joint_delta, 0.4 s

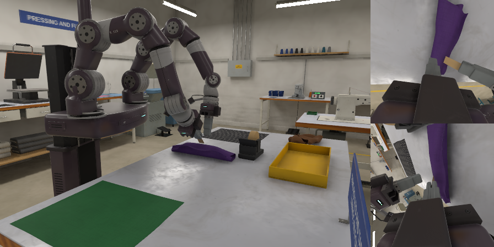R joints -9 15 51 98 99 46 -69, 405 29 957, 18 75 -64, -16 -62 -77, 2. L joints -5 28 19 103 20 34 -26, 426 115 950, -6 -19 -98, -24 -95 20, 0. Torso joints 741. Base. Camera 622 -949 1195, -26 95 -19, 96 27 0

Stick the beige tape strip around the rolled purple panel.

R489515509483517498491498 L501500500499500501499500 B500500500
